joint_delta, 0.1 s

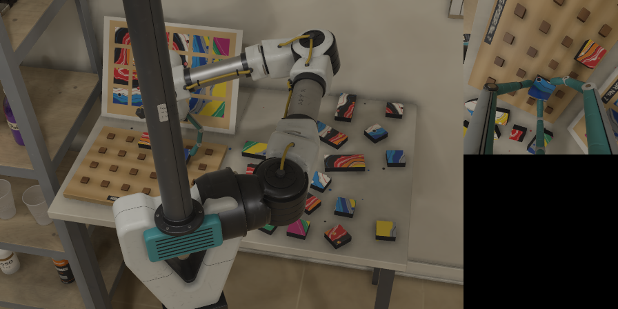R joints 102 35 -105 115 93 -78 111, 530 -76 60, 0 0 -100, 85 -52 0, 47, tips 0 -26 199, 28 14 199, -28 15 199. Torso joints 333. Base. Camera -806 60 1356, 70 -15 -70, -26 -96 -6

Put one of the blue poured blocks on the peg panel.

R498502499502494504501485t500502499i489498498m511498498 B500500500
